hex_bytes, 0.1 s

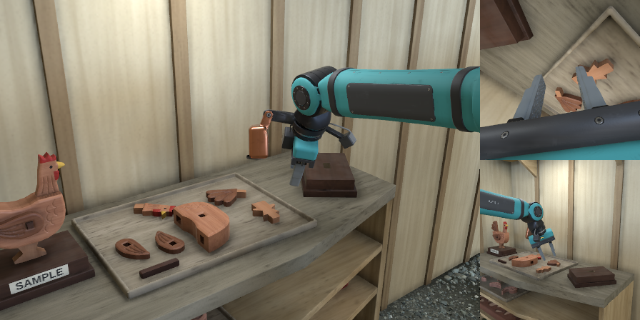R 118 461 1036, -13 92 37, -11 36 -93, 42. Camera 565, 0 38 92, 100 1 0

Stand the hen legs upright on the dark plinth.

7EC86F7ED8027E49109D5
